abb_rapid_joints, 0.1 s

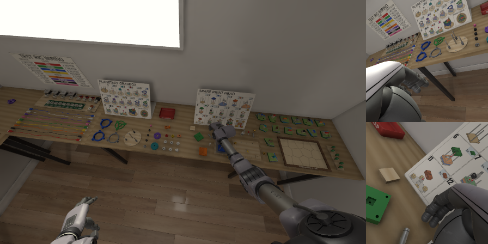R joints 15 18 55 18 -35 0, 527 -454 57, 0 0 -100, 98 -18 0, 47, tips 15 16 124, 23 78 125, 5 78 126, -14 78 122, -35 79 109. L joints -19 19 133 11 -76 14, 369 320 271, 0 0 -100, -100 0 0, 96, tips 15 12 123, 26 -105 124, 5 -106 125, -16 -106 122, -40 -102 103. Torso joints 762. Base. Head -28 58. Camera 221 -32 961, 47 -25 -85, -47 -88 0
T_ROB_R: MoveAbsJ [15.1,17.6,55.1,17.7,-34.9,0.0], vmax, fine, tool0;
T_ROB_R: g_MoveTo 46.6;
T_ROB_R: Set_thumb [15.2,16.3,124.2];
T_ROB_R: Set_index [23.3,77.7,125.2];
T_ROB_R: Set_middle [5.0,78.0,125.8];
T_ROB_R: Set_ring [-13.6,78.3,121.7];
T_ROB_R: Set_little [-34.8,78.9,109.4];
T_ROB_L: MoveAbsJ [-19.0,19.3,133.4,10.9,-76.1,13.5], vmax, fine, tool0;
T_ROB_L: g_MoveTo 96.0;
T_ROB_L: Set_thumb [15.0,12.0,123.1];
T_ROB_L: Set_index [25.9,-105.4,124.4];
T_ROB_L: Set_middle [5.0,-106.2,125.3];
T_ROB_L: Set_ring [-16.1,-106.3,121.7];
T_ROB_L: Set_little [-39.7,-102.0,103.2];
Set_torso [762.2];
Set_base [0.0,0.0,0.0];
Set_head [-28.0,58.0];

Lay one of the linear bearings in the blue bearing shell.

T_ROB_R: MoveAbsJ [17.8,16.1,48.0,17.9,-30.4,-2.0], vmax, fine, tool0;
T_ROB_R: g_MoveTo 46.7;
T_ROB_R: Set_thumb [15.3,16.2,124.1];
T_ROB_R: Set_index [23.2,77.8,125.0];
T_ROB_R: Set_middle [5.0,77.9,125.9];
T_ROB_R: Set_ring [-14.0,78.4,121.7];
T_ROB_R: Set_little [-34.8,79.1,109.4];
T_ROB_L: MoveAbsJ [-19.0,19.6,133.4,11.1,-76.1,13.7], vmax, fine, tool0;
Set_base [-0.3,-0.1,0.0];
